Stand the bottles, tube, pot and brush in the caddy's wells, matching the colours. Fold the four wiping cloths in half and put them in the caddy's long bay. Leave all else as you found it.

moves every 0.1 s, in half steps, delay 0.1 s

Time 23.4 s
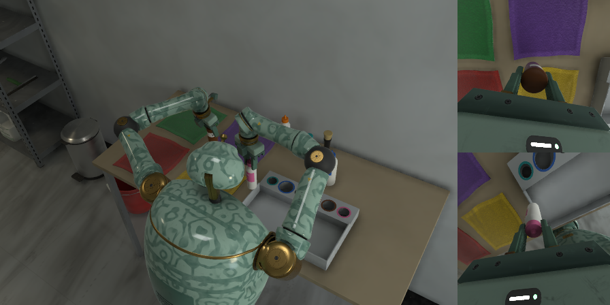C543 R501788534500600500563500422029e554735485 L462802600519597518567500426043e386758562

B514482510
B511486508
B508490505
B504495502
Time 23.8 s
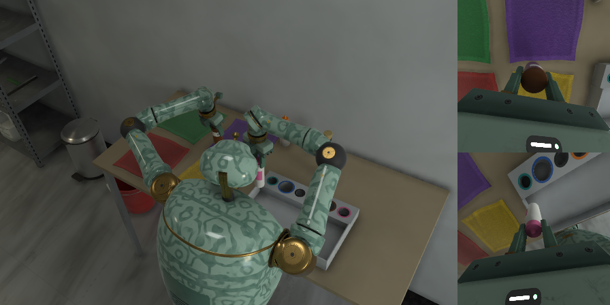C543 R507788535500600500565500424029e561735487 L467802601518597518569501428043e391758561

hold
hold
R512498493500502500500 L507498492
R529500489500506500500 L518498487500502500500
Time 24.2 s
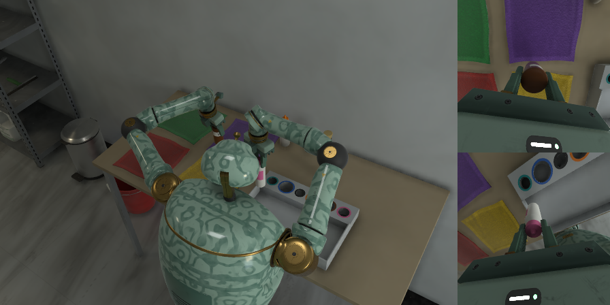C543 R508787535500600500565500424029e563735487 L467802600519597518569500428043e392758561

R541500482500508500500 L526498481500504500500
R551500478500508500500 L529498476500504500500
R564500473500510500500 L533498471500506500500
R576500469500514500500 L541496468500506500500
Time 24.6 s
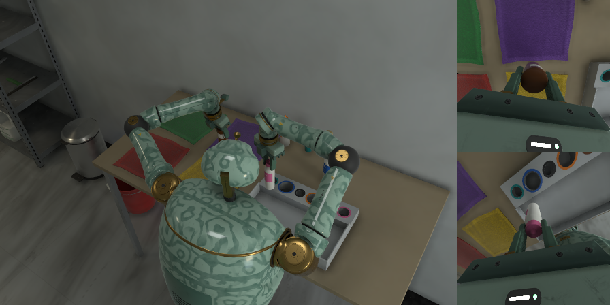C543 R520788530500600500559500419029e573735481 L474802595519597518567501425043e395757562

R582500467500516500500 L547496463500506500500
R585500467499514498500 L552498459499506498500
R587500466499514498500 L554498458499508498500
R586500465500516500500 L555498457500508500500
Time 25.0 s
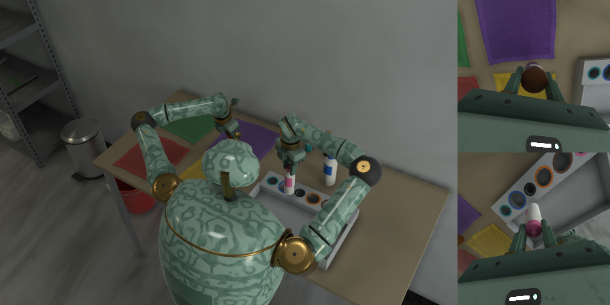C543 R538788523500600500550500413029e586736468 L485802587520597516563500422043e403754565

R587502463500516500500 L557498456502508499500
R588502465499516498500 L559498455500508497500
R587500466499514498500 L557498456499508498500e550480511
R584500466499514498500 L555498457500508500500
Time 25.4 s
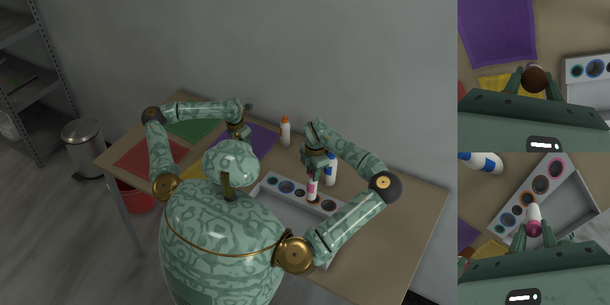C543 R558789516500600500539500408029e595738454 L498802577521597515558500419043e414751568

R586500465500516500500 L554496458500508500500
R587500466500516500500 L550498461500508500500
R581500468499514498500 L544498465499506498500
R572502472499512498500 L538498470499506498500
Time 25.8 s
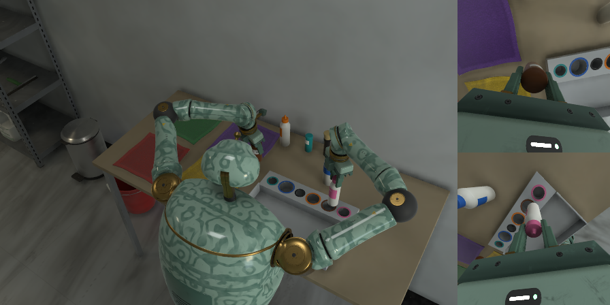C543 R576790508500600500528500404029e601740440 L509802569522597514553500415043e425748569

R552512479499510498500 L531498475
R531524488 L526498478500504500500
R514526495502502499500 L519498486
R502522499 L511498492502502499500
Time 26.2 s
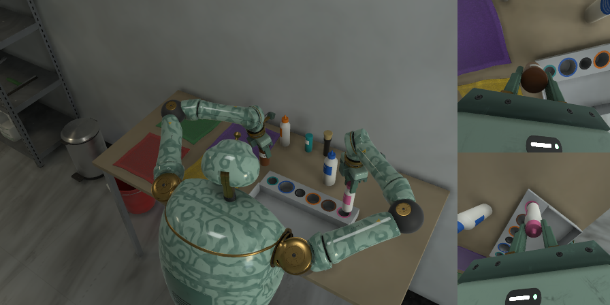C543 R585794505500600500523500403029e603744435 L515802564522597513551500414043e431747568

R499512498 L505496494
R499502498
L499498498
hold
hold
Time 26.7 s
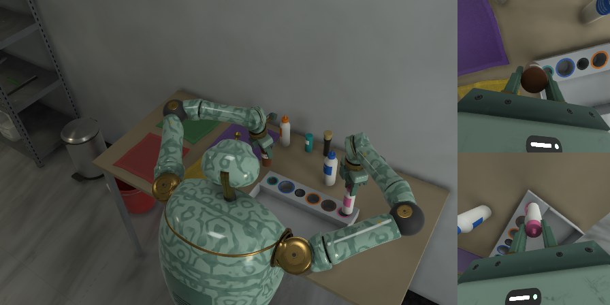C543 R585796505500600500523500403029e603745435 L516802563522597513551500414043e432747568

hold
R496498501
R491500501
R490502503
R490502503
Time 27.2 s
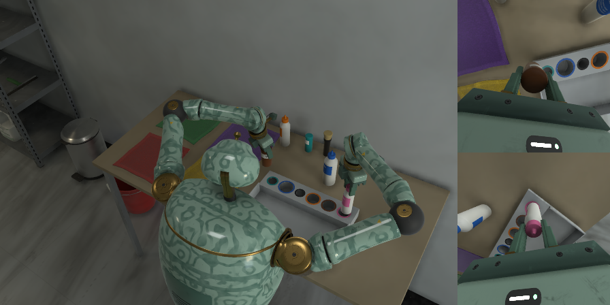C543 R583796506500600500523500403029e603745436 L516802564522597513551500414043e432747568

R491502501
R493500500
hold
R497498500
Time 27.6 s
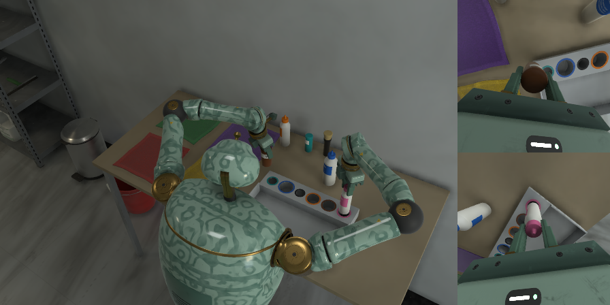C543 R582797506500600500523500403029e603745437 L516802564522597513551500414043e432747568

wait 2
R499502498
R499506498
R500510500
R500512500
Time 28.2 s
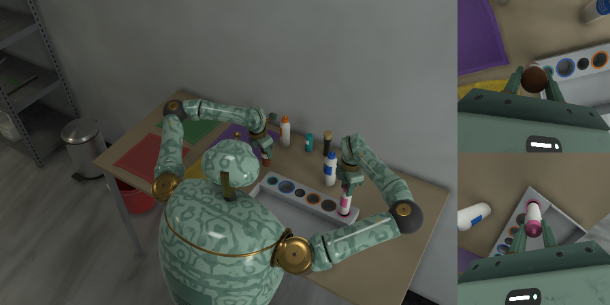C543 R582798506500600500523500403029e603746437 L516802564522597513551500414043e432747568

R499514498
R499514498
R499514498
R499512498
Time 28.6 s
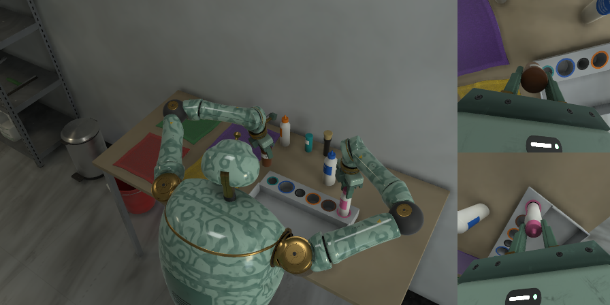C543 R582802506500600500523500403029e604747437 L516802564522597513551500414043e432747568

R499510498
R499510498
R499508498
R499504498
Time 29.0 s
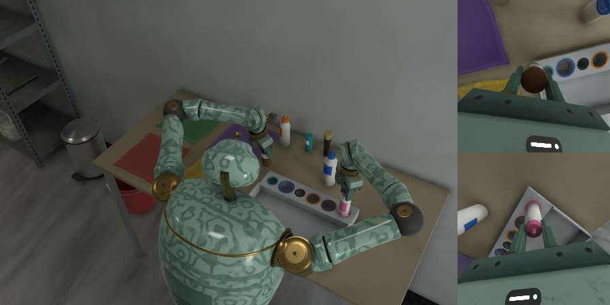C543 R582804506500600500523500403029e604749437 L516802564522597513551500414043e432747568

hold
hold
hold
R500504500
R500510500
